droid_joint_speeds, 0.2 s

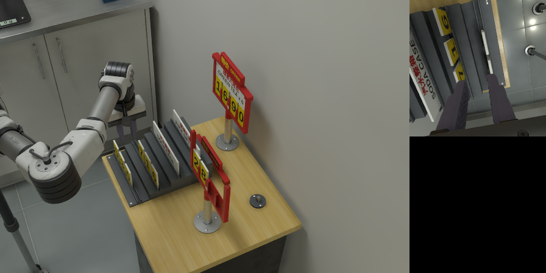R joints 61 100 -85 132 -80 89 145, 594 28 184, 1 -3 -100, -96 -28 0, 25. Torso joints 673. Camera 623 -1024 1288, 13 67 -73, 99 -17 1

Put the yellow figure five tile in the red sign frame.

[-0.38, -0.08, -0.32, 0.25, -0.27, -0.22, 0.59, 0.78, -0.001]
